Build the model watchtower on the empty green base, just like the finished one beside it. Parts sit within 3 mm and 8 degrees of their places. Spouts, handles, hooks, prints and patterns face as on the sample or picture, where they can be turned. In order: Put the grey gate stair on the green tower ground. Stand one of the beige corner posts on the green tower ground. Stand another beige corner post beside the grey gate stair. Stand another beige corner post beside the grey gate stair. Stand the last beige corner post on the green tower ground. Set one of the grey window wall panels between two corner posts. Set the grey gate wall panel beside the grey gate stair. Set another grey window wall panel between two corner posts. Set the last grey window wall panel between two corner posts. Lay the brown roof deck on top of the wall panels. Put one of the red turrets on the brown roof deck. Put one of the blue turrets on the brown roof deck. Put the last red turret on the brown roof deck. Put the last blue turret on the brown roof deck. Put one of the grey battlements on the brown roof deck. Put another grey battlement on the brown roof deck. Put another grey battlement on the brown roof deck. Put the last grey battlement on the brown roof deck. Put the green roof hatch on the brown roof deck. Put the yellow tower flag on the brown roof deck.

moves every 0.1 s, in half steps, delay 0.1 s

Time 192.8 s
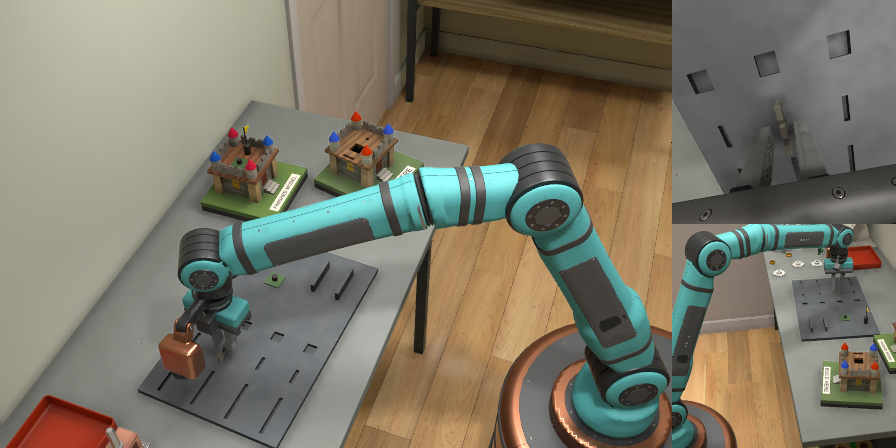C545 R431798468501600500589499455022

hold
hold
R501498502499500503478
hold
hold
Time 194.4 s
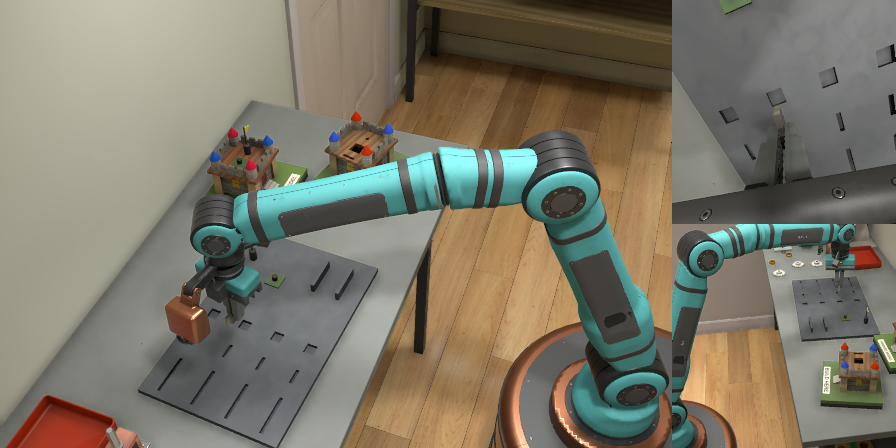C545 R439785482500600500580500440005

R561444613500548500500
R558444612502548499500
R560446611502548499500
R560446611502548499500
R560446611500548500500
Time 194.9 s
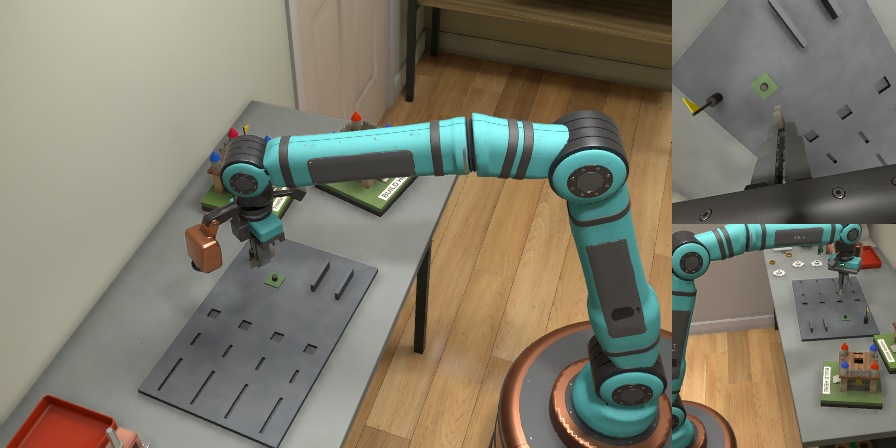C545 R451774505500600500554500416005

R561444613500548500500
R560446611502548499500
R560444611502548499500
R562444610502548499500
R560446611502548499500
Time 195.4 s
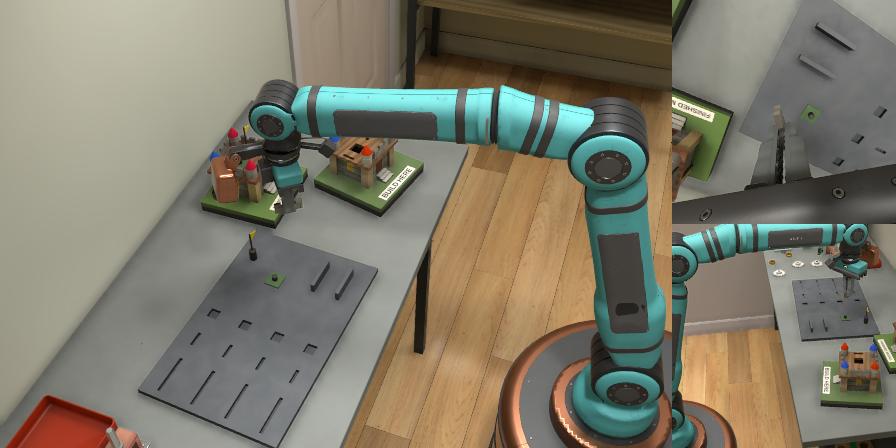C545 R463763529500600499522499402005

R562446610502548499500
R559444610503548501500
R562444610502548499500
R560450611502548499500
R561458613500548500500
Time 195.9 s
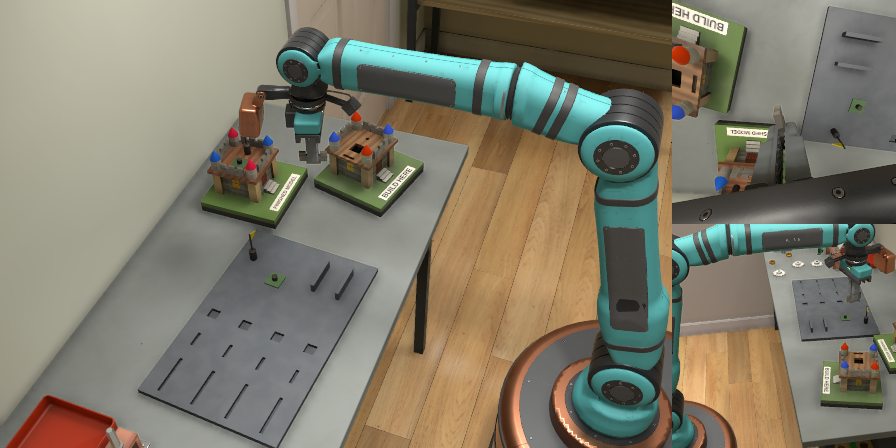C545 R476752552500600500486500401005

R561482613500548500500
R561510608502548499500
R553552592502548499500
R541586574502544499500
R528610546502534499500
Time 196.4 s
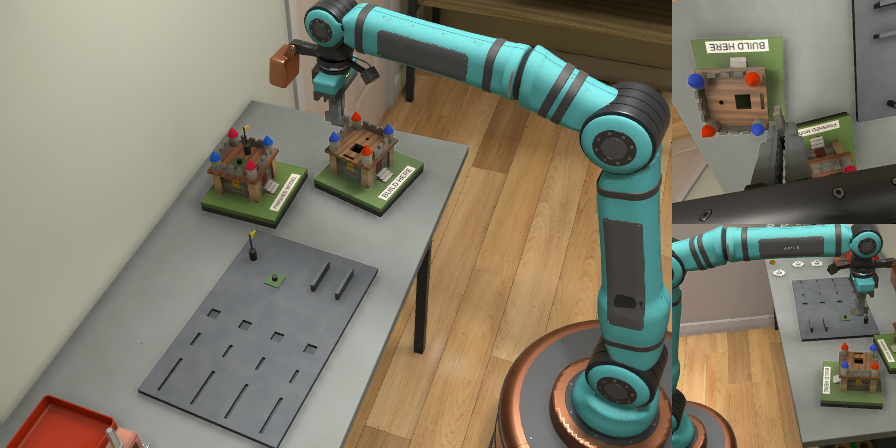C545 R487753575500600499453499412005

R517614527503520501500
R509596511503510501500
R505570504
R503540501
hold
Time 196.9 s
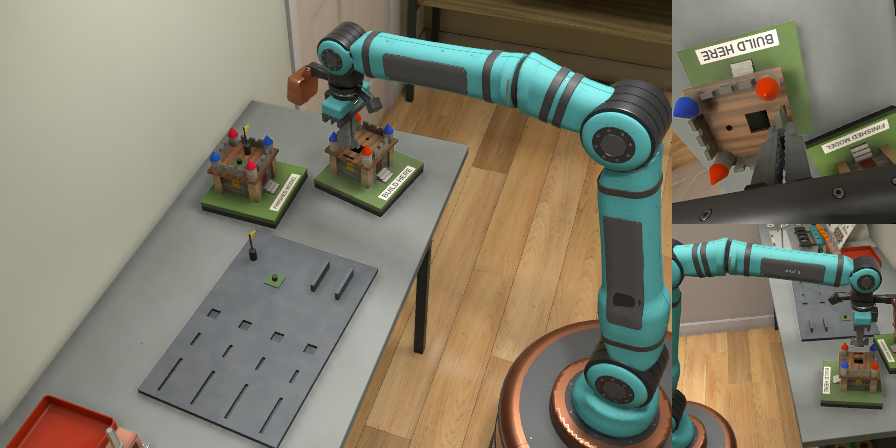C545 R490773580500600500442500419005

hold
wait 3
R501496497
R501496494
R500496493
hold
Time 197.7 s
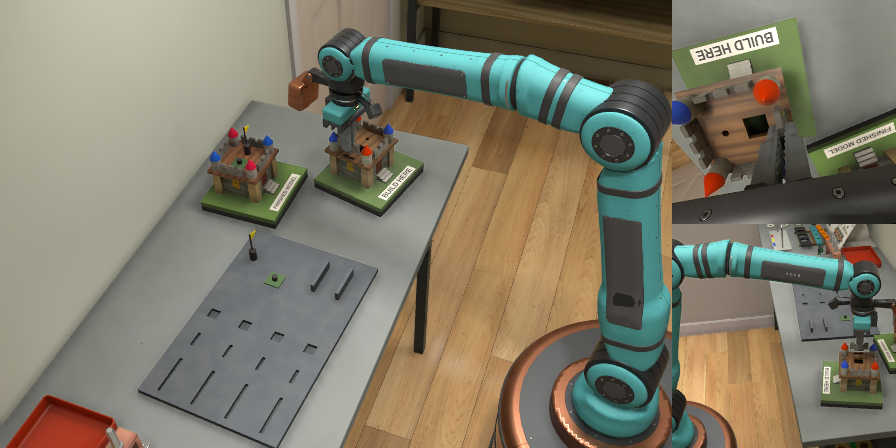C545 R490775580500600500442500419005

hold
hold
R502506499
R500514500
R500520500
R502520499
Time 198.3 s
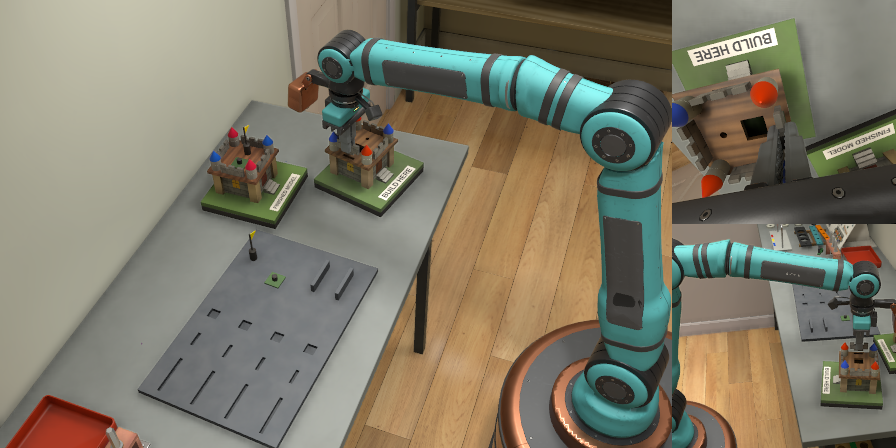C545 R490776580500600500442500419005

R503520498
R503520498
R501514497
hold
hold
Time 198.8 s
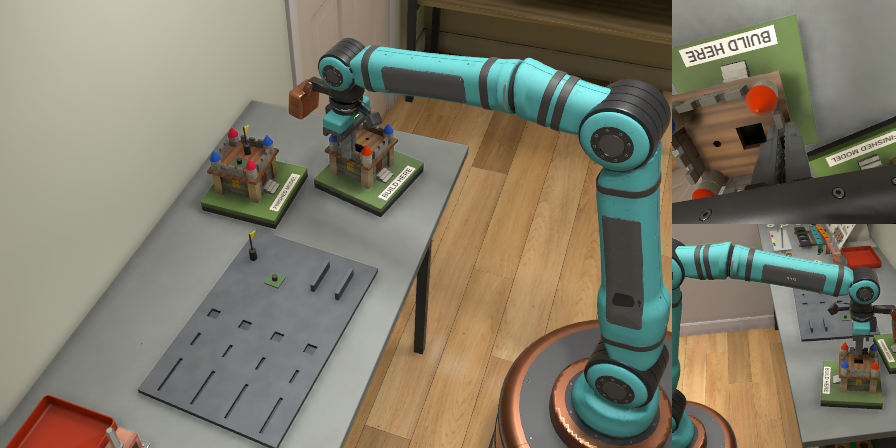C545 R490780580500600500442500419005

R501500497
R502498499500500500511
hold
R502496499
hold
R501492497
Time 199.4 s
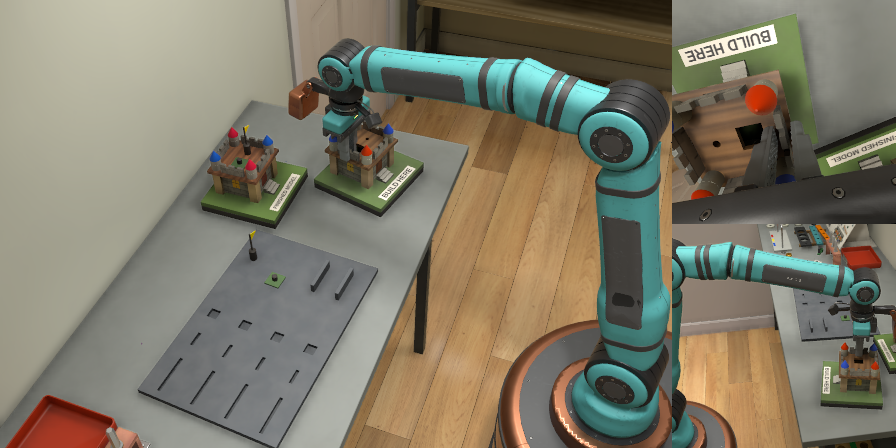C545 R490780580500600500442500419016

R501484497
R500470496
R497452488
R489444472500498500500
R471458440500492500500
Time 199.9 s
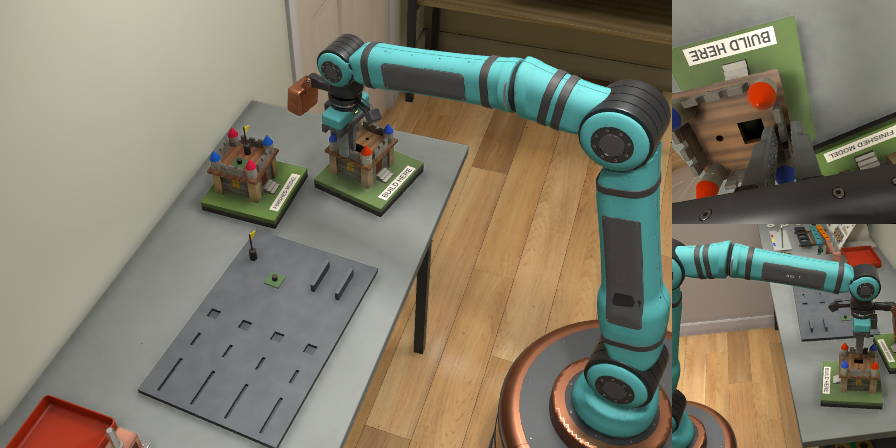C545 R490776579500600500442500419016

R452484412500486500500
R440510389500478500500
R437522381498474501512
R436528379498472501500
R437528381498470501500
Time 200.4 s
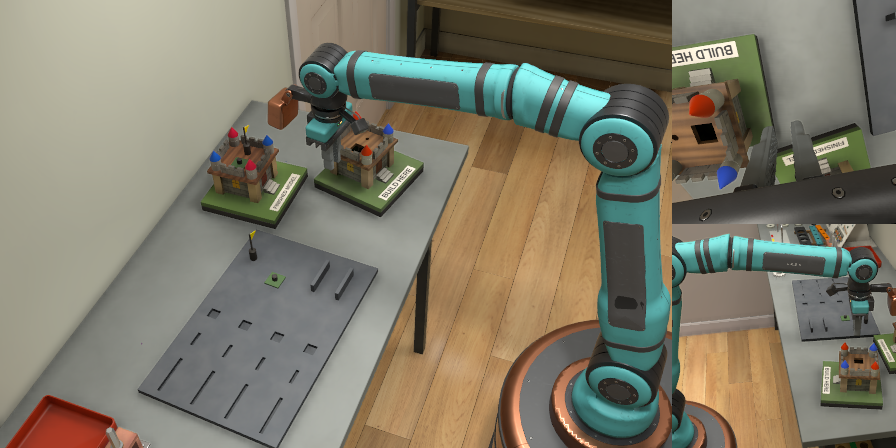C545 R479774560500600500453500412028

R436530379500470500500
R436530379500470500500
R436530379498472501500
R437530381498472501500
R437532381498472501500
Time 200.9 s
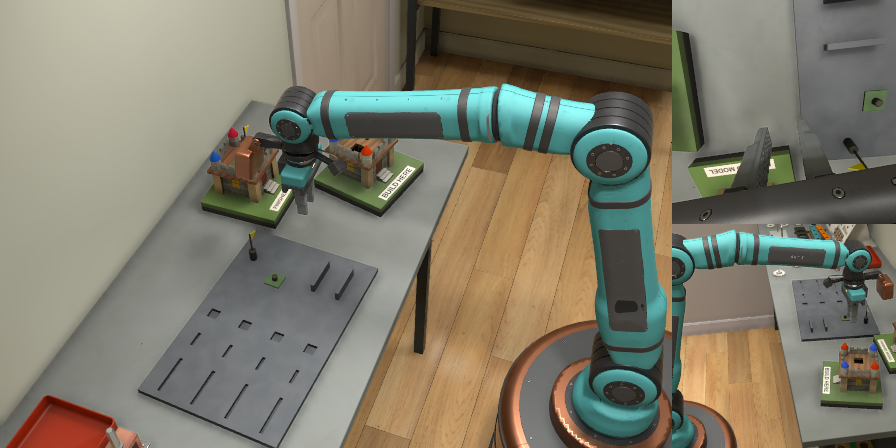C545 R465781535500600500473500404028

R437536384498472501500
R442546392498474501500
R452554407498480501500
R468556435500486500500
R481548463
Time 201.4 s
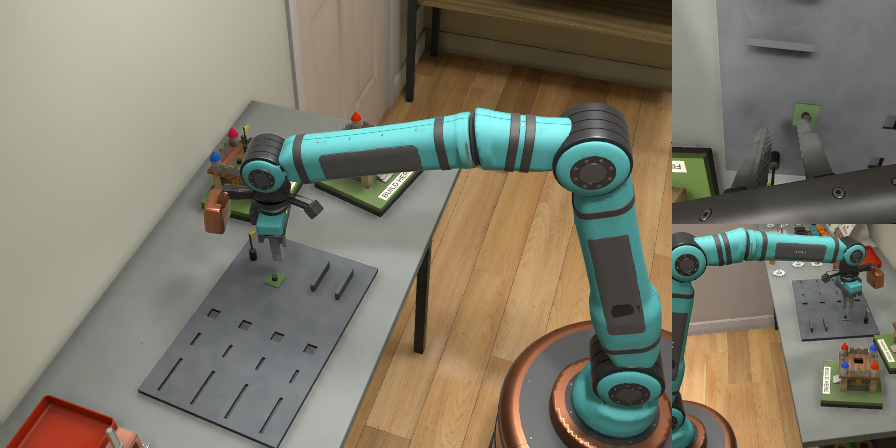C545 R454789515500600500490500401028

R492530484
hold
R502502499
hold
hold
hold
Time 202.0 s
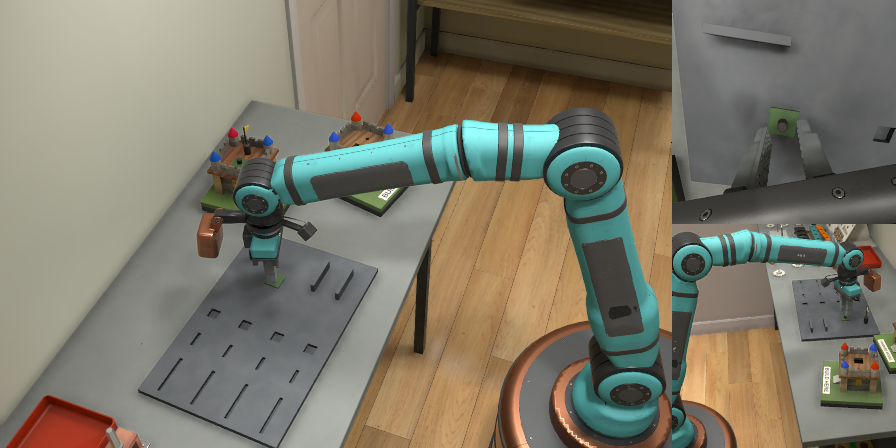C545 R451796510500600500493500400028

hold
hold
R503498501
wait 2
R503506501
R503516501
R503524501
R501524502
hold
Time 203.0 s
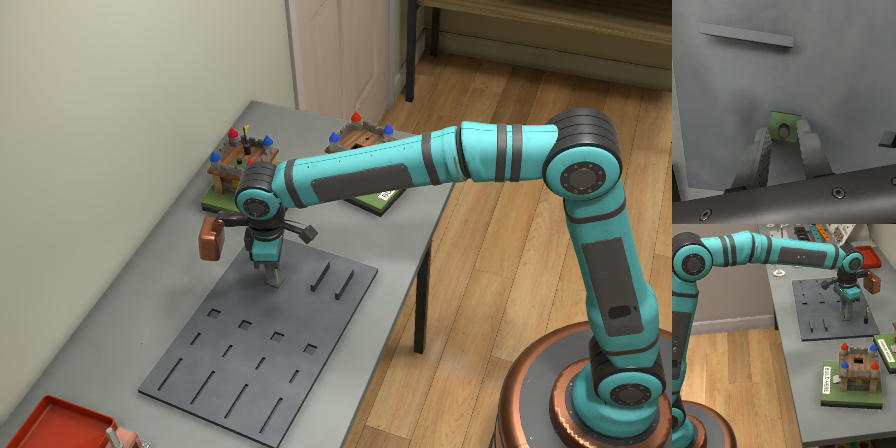C545 R451799510500600500493500400028

R503506501
hold
R502498499498500501472
hold
hold
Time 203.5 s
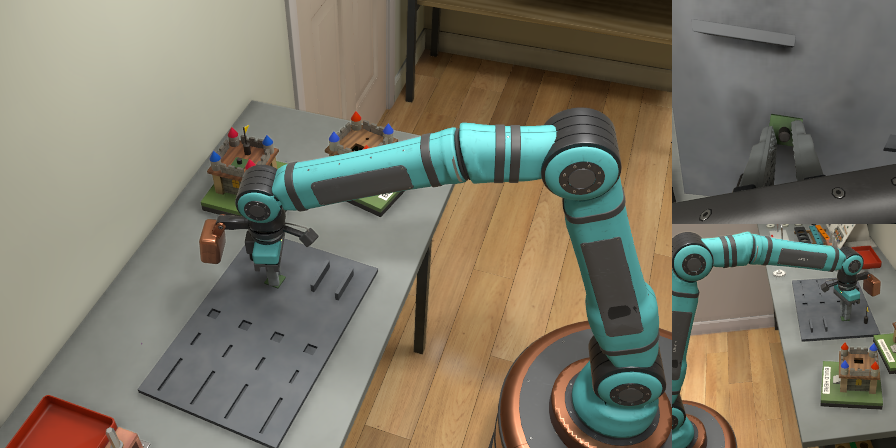C545 R451800510500600500493500400010

hold
R503496501
R503484501
R504468502
R510448515
R522434534
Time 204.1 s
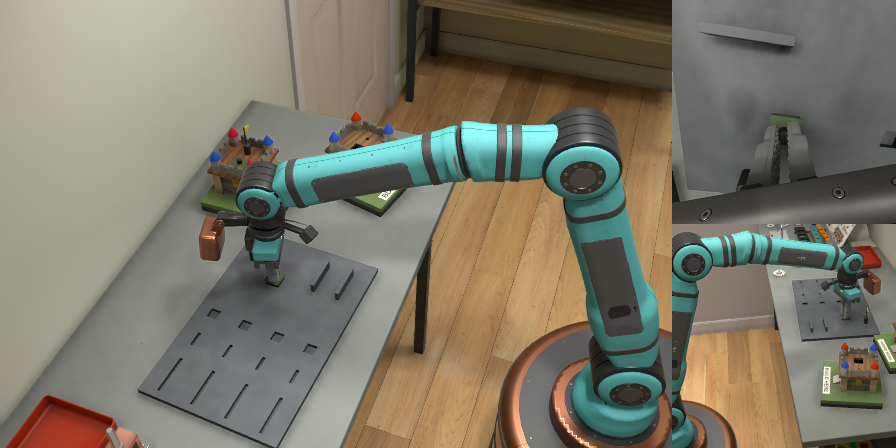C545 R452797511500600499493499400010

R536426563500504500500
R551424586500506500500
R560426604502506499500
R565430611502506499500
R566434612502506499500
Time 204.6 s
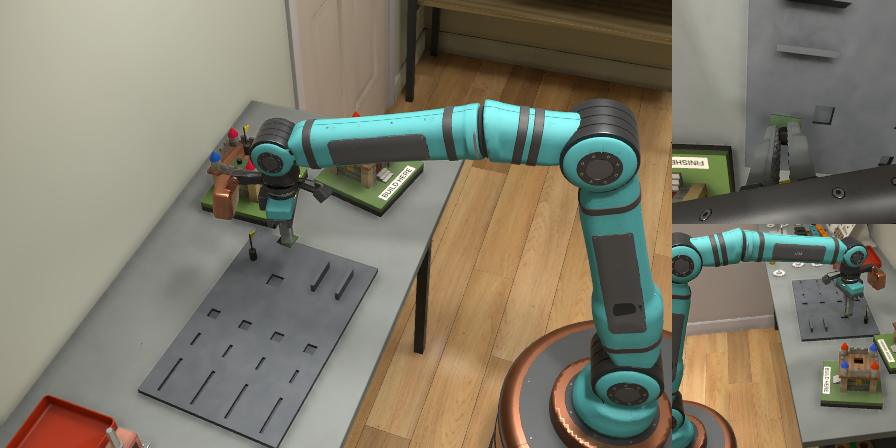C545 R461782528500600499490499401010

R566434612501508502500
R567434611500508500500
R567436611502508499500
R568438613502506499500
R567442614502506499500
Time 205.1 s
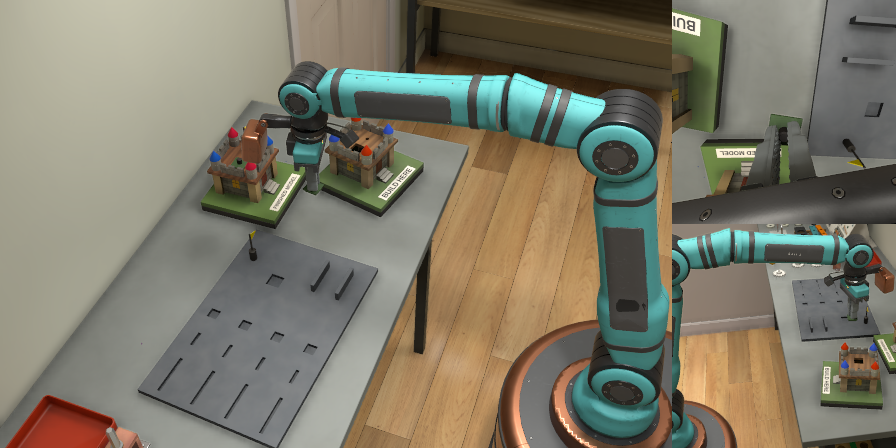C545 R475769551500600499484499401010

R569446617502506499500
R569456617502508499500
R570474619502508499500
R569496617
R560534600502506499500
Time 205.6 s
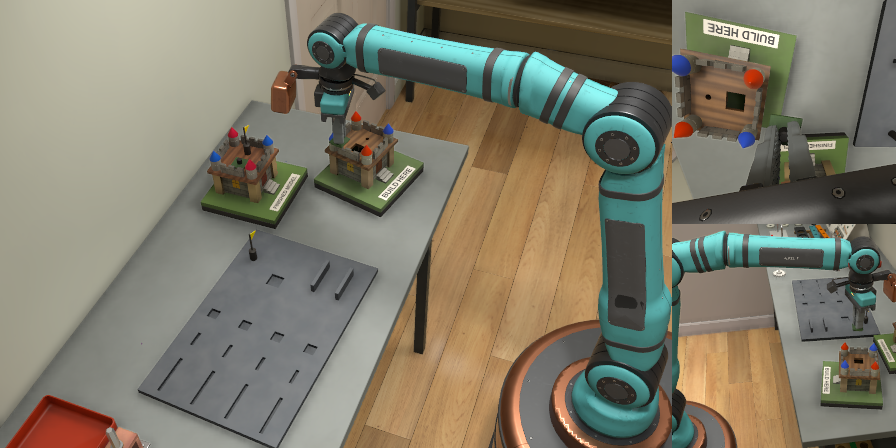C545 R487761574500600499479499402010

R547566577
R528576544
R516566521
R505538504501500502500
hold
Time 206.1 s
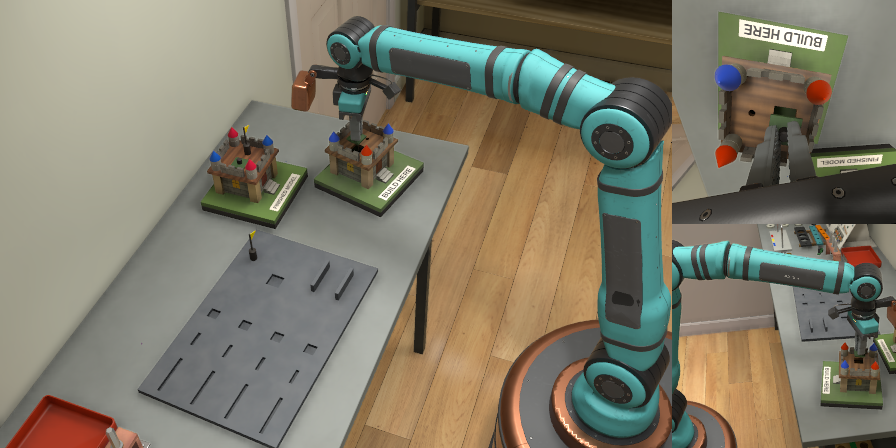C545 R495774587500600500478500403010

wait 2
R502498499
hold
R502502499
R502510499
R502518499
R502520499
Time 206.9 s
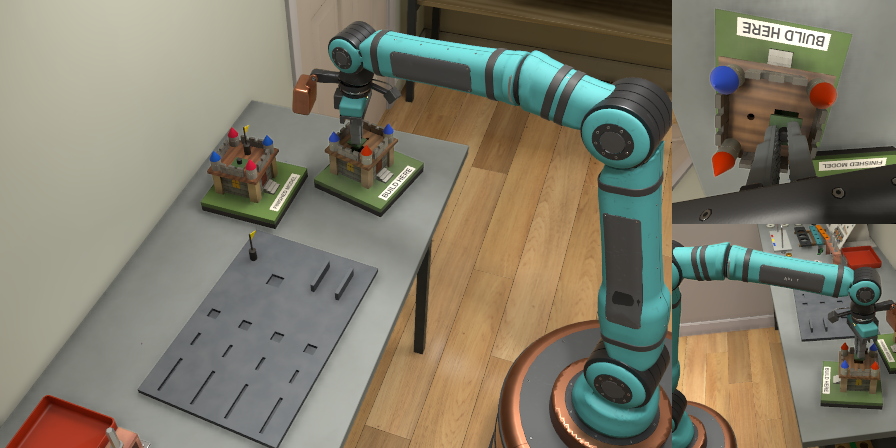C545 R495776587500600500477500403010

R503518498
R503518498
R502518496
R501518497499498498500
hold
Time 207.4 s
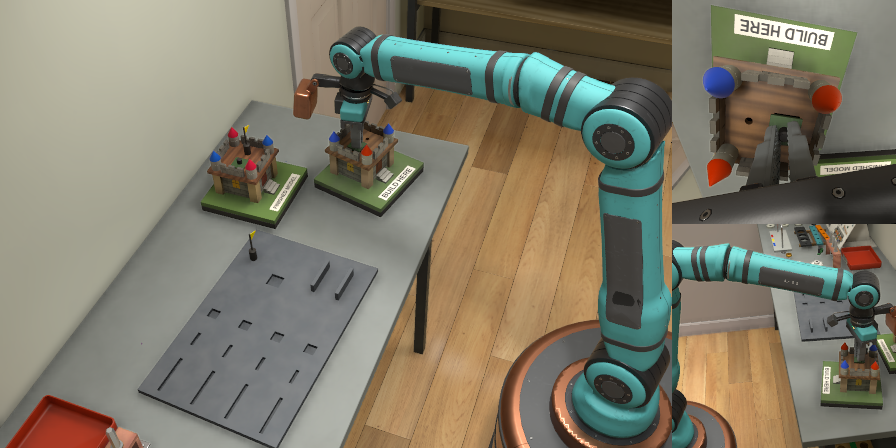C545 R495778587499600501477500403010

hold
hold
R502506499
R503496501
R503488501
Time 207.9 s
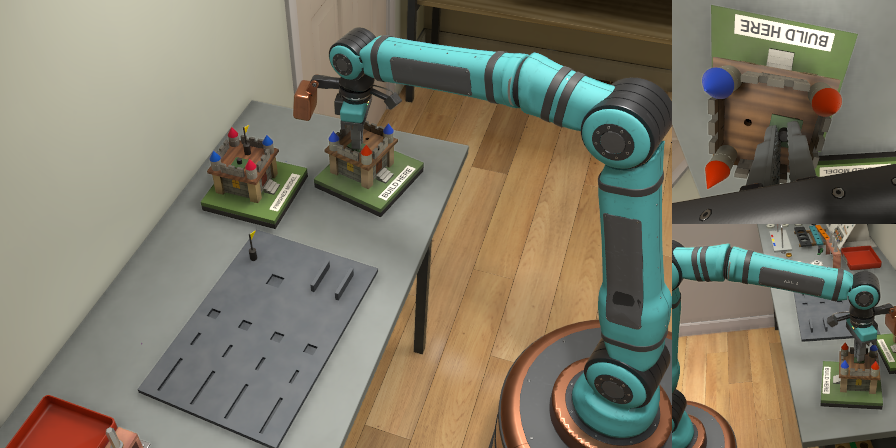C545 R495778587499600500478500402010

R503482501
R503482498
hold
hold
hold
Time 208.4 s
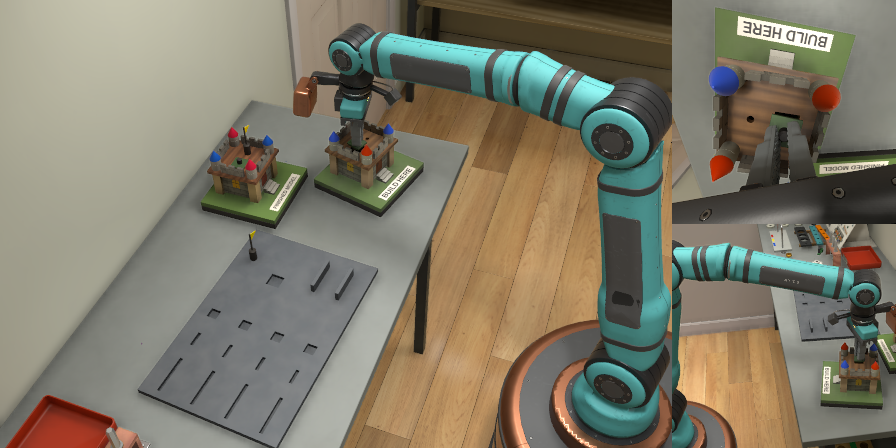C545 R495776587500600500478500402010

hold
hold
R501496497
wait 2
R501500494496496486500
R501504494494492473500
R500510496494492473500
R501512497
R503514498
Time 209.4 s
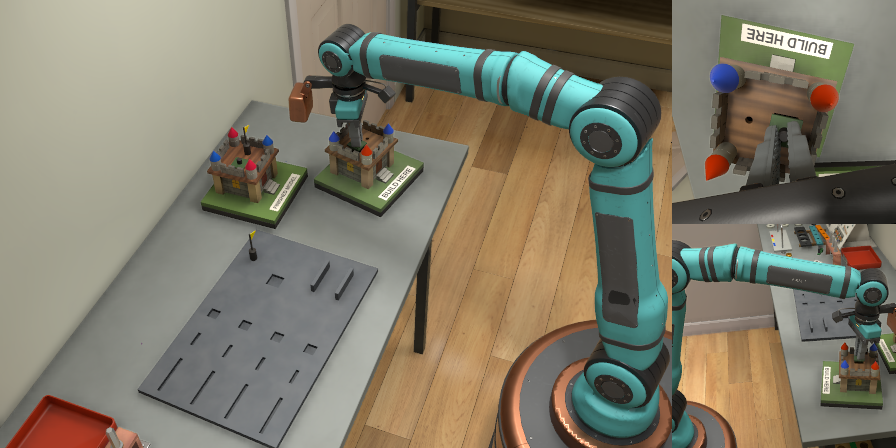C545 R495778587512599497482500402010

R503516498
R502514499
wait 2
R502502499
R502498499500500500511
hold
